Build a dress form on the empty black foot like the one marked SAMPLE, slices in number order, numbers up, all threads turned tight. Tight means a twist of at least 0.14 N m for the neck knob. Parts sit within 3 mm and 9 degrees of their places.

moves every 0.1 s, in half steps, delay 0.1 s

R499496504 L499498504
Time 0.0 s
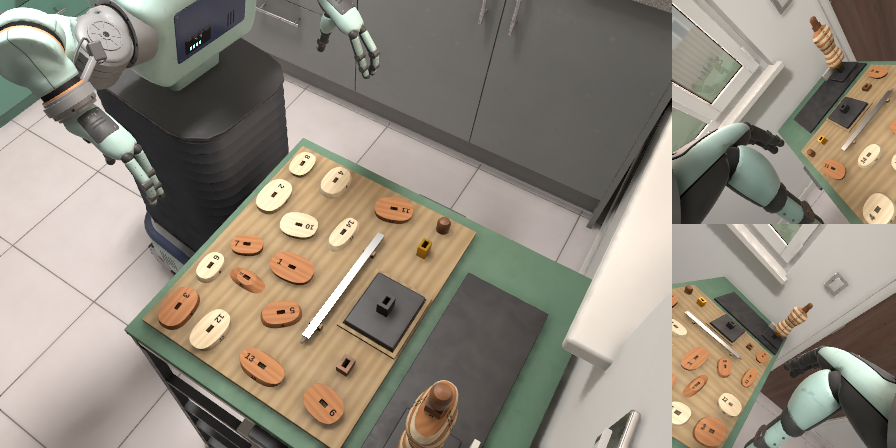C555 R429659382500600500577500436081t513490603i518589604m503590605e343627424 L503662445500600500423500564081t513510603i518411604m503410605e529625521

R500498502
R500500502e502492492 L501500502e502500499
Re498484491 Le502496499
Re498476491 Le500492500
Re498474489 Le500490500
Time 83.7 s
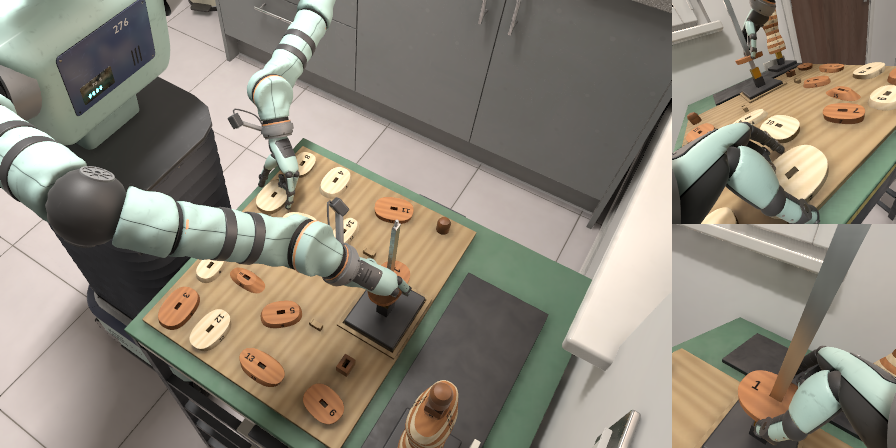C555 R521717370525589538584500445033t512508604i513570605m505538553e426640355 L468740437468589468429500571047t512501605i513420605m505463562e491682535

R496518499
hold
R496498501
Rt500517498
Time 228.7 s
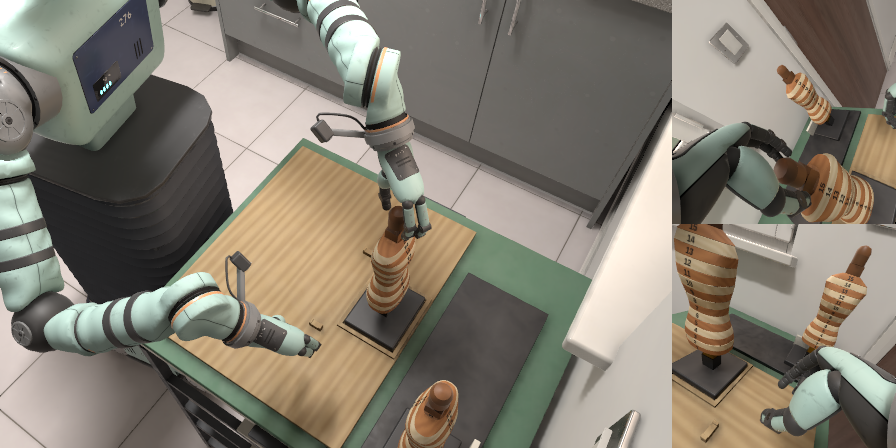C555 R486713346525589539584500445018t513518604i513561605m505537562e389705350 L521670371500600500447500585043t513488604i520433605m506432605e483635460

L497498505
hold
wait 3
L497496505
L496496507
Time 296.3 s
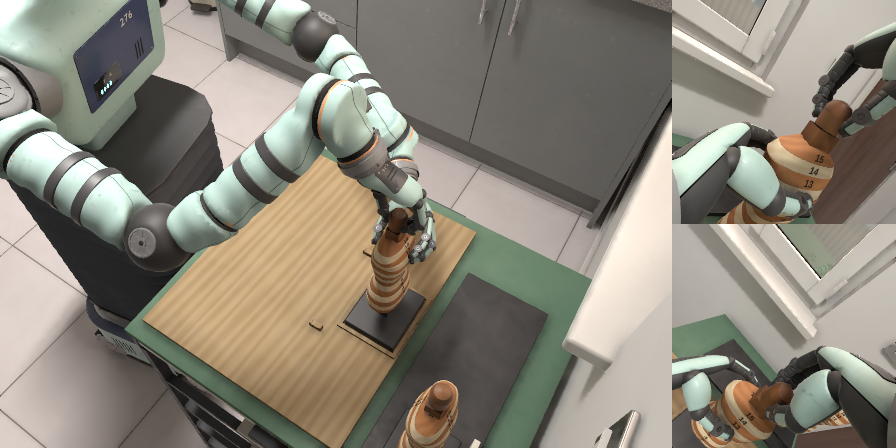C555 R521671371500600500586500449017t510524604i520554605m505553605e440665360 L522690372452521415413500549047t513491604i520432605m506430605e489682486

R498496501500524500500t507523492
R498496501500524502500t507522492
R498496501500524502500t508521493i498490497m500491496
R498496501498524500500t508520493i498491497
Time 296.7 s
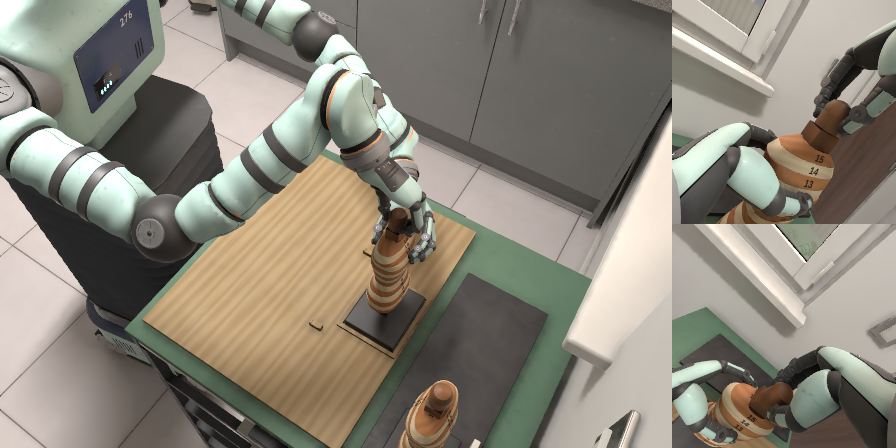C555 R521671371500600500575500434017t509524604i521553605m505553605e442663363 L522690372452521415413500549047t513491604i520432605m506430605e489682486

R498496501498524500500t509520493
R497496503500522500500m499492497
R498496501500514500500
hold
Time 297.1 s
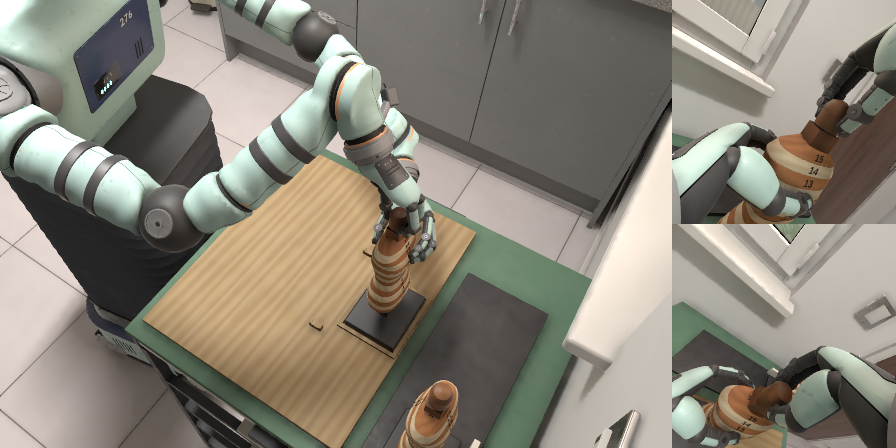C555 R521671371500600500563500422016t509524604i521554606m505552605e444663367 L522690372452521415413500549047t513491604i520432605m506430605e489682487

Rt510520493i497489496
hold
Rt508515496i498492497m500496498
Rt503505499i500497499m500499499
R500494502t500499500i501500500m500501500
Rt500499500i500501500m500501500
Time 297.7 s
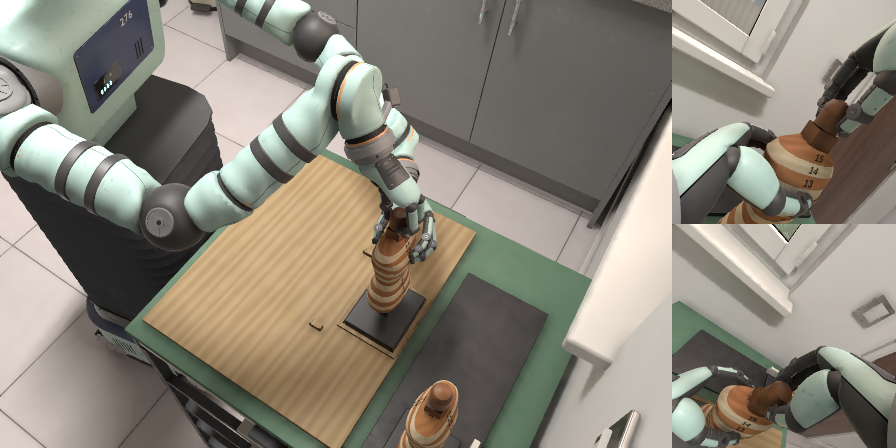C555 R521671371500600499562499422017t509524604i520554605m505551604e444663367 L522690372452521415413500549047t513491604i520432605m506430605e489682487

Rt501499500i500502500m500502500
Rt501499500i500503500m500503500 Lt497481497i500509499
Rt502496500i500506500m500507500
Rt504493500i500507500m500509501
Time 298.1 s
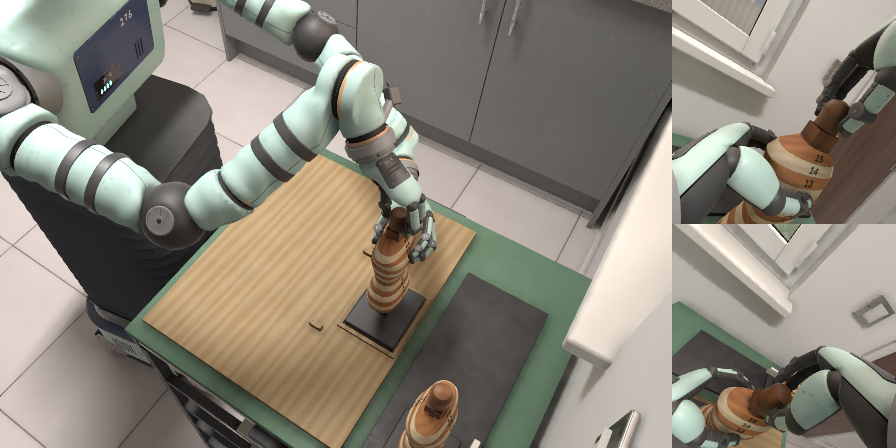C555 R521671371500600500562500422023t508520604i521557605m505554605e444662367 L522690372452521415413500549047t513491604i520432605m506430605e489682487

Rt505493500i499505500
Rt503497500
Rt501500500m501501500
R496498501t500502500
hold
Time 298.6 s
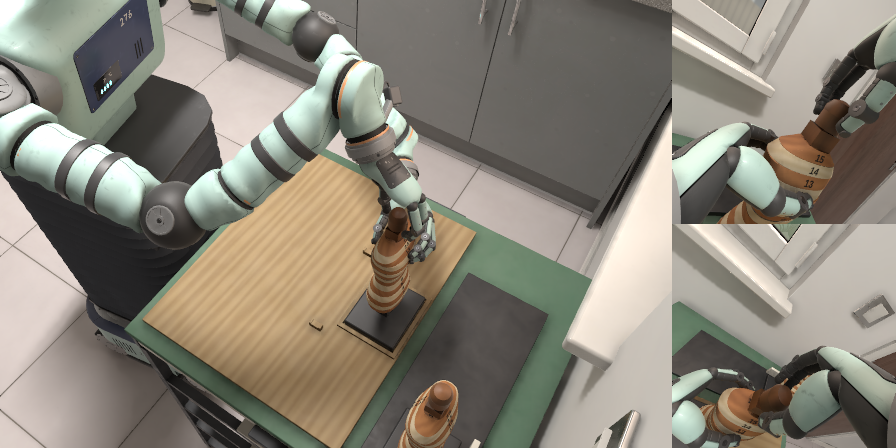C555 R522671371500600500562500422035t513514604i520563605m505562605e444662368 L522690372452521415413500549047t513491604i521432605m506430605e489682487

Lt497482497
hold
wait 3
R498498501500480500500
R498498501500460500500
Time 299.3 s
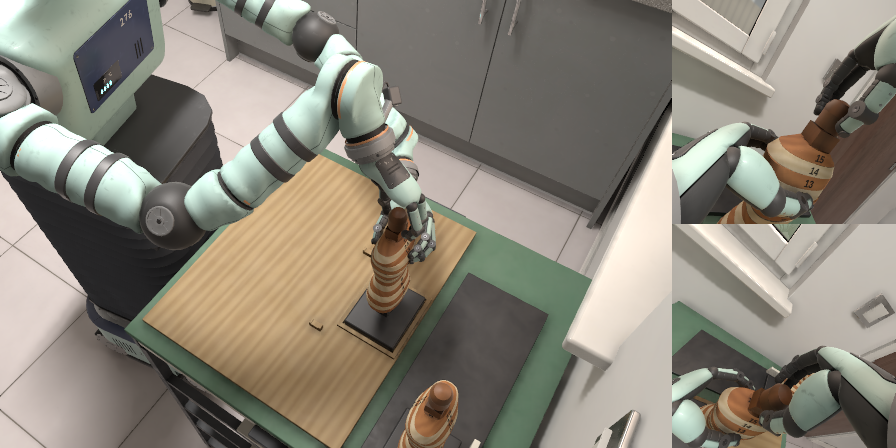C555 R521671371500600500564500423034t513516604i520563605m506562605e444662367 L522690372452521415413500549047t513491604i521432605m506430605e489682487

R496498501502442500500
R496498499502428500500
R496498499500422500500
R498496500500424498500
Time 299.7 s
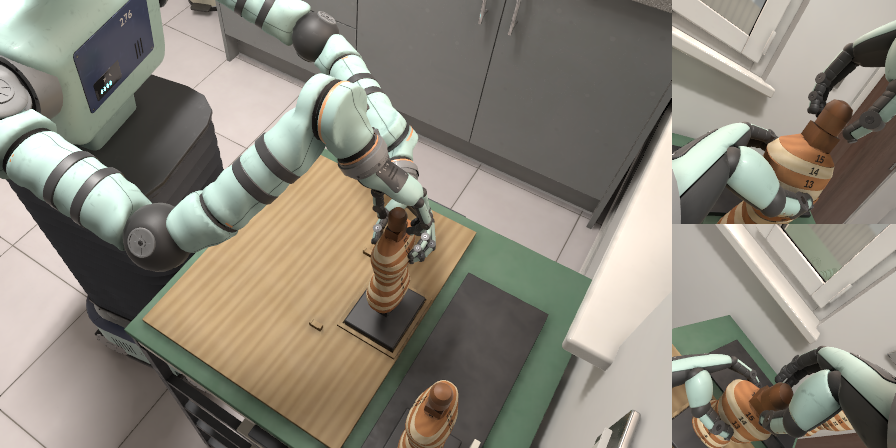C555 R521671371499600500592500461034t513516604i520563605m506562605e440664360 L522690372452521415413500549047t513491604i521432605m506430605e489682487

R498496500502436499500
R498498501502450500500
R498498501500472500500
hold
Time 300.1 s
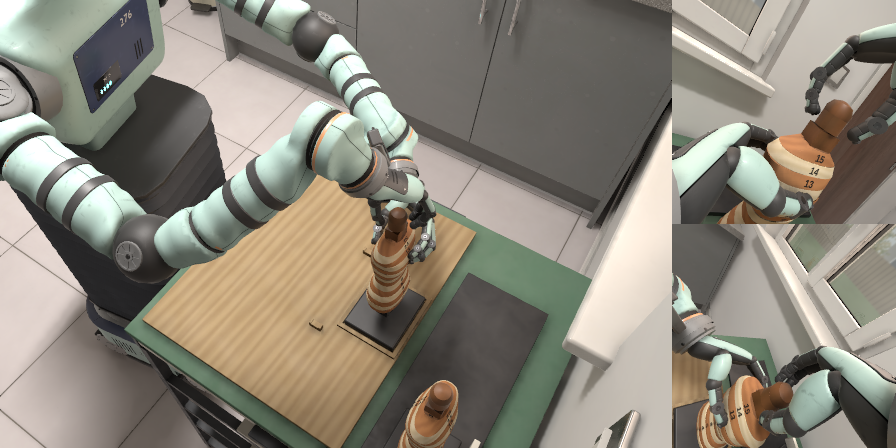C555 R521671371500600500600500505034t513516604i520563605m506562605e437665357 L522690372452521415413500549047t513491604i521432605m506430605e489682487

hold
Rt500502500i500497500m500497500
R500498500502502500500t500508500i500491500m500491500
Rt500505500i500495500m500496500
R498496501500502500500t500509499i500496499m499496499
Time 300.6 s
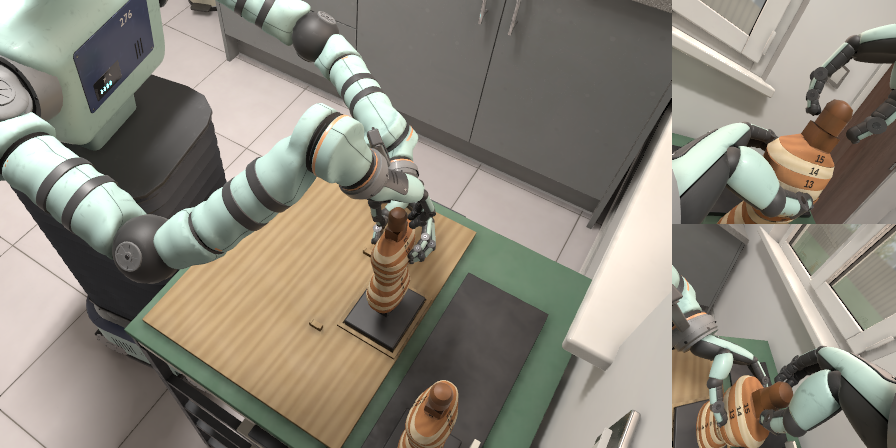C555 R521671371500600500600500505029t513518604i520560606m506559605e437665357 L522690372452521415413500549047t513491604i521432605m506430605e489682487

Rt502520494i499491497m499491496 Lt498483498m500510498
R498498501500502500500t503530488i498485495m499486494
Rt504530487i498484495m500486494
R500496502500502500500i498484495
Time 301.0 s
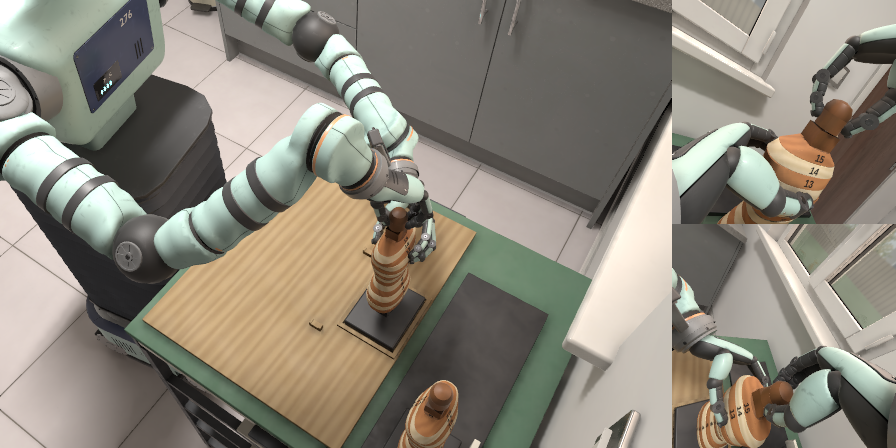C555 R521671371500600500600500504018t512524604i520556605m505554604e437666356 L522691372452521415413500549047t513491604i521432605m507430605e489682487

Rt504529487
Rm499486494
hold
Lt498482497i498508499m499510498
R498496501500502500500
